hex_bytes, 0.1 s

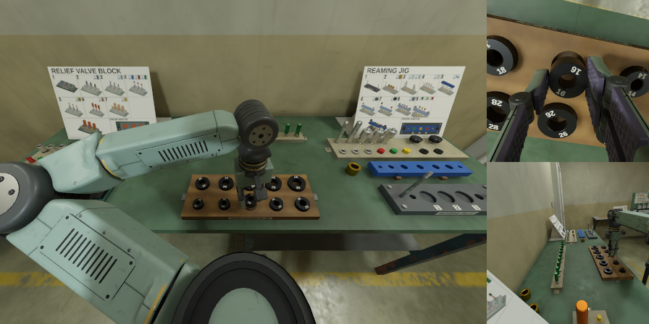R 21 409 252, 0 100 0, -98 0 -19, 37. Base. Head 0 46. Camera 475, 0 72 69, 100 0 0

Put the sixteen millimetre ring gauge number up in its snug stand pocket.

80180184A800800800C64800800800800800
